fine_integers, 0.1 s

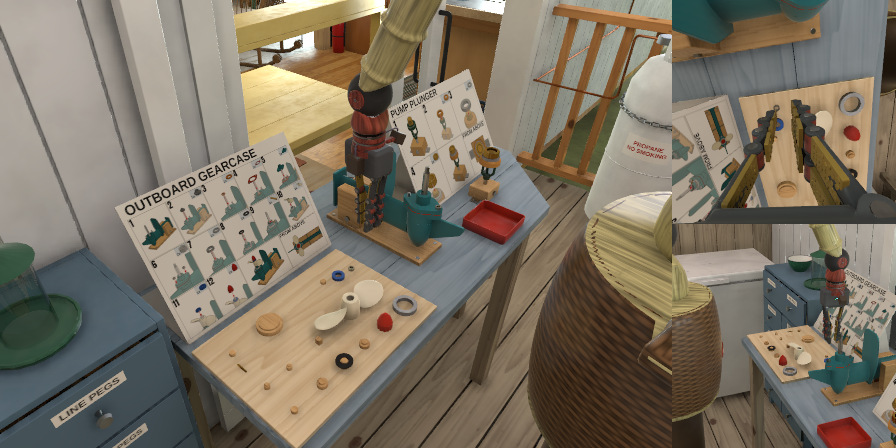R 589 124 154, -1 -1 -100, -99 -13 1, 19. Base. Camera -74 652 764, 67 -45 -60, -56 -83 0
58934,12372,15438,23545,-20564,-61,1879,0,0,0

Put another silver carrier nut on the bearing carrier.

59786,15088,11491,24898,-19102,-27,1881,-2,2,3
